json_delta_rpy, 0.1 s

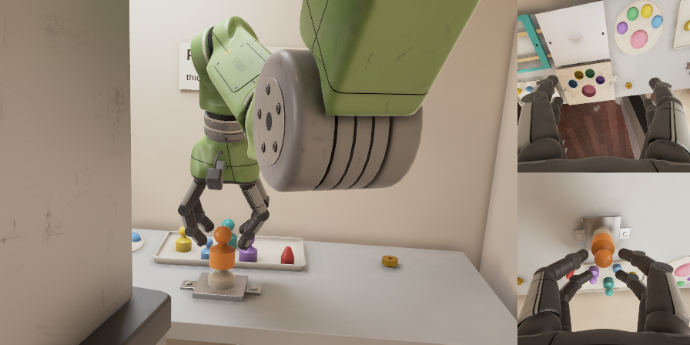R 413 -8 860, 21 6 -98, -17 98 3, 42, tips 18 -29 147, 18 29 147, -18 26 146, -18 -26 146. L 387 344 987, 0 0 -100, 0 -100 0, 126, tips 18 74 147, 18 -74 147, -18 -74 147, -18 74 147. Base. Camera -271 -229 1115, 94 24 -23, 26 -97 4

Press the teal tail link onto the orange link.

{}
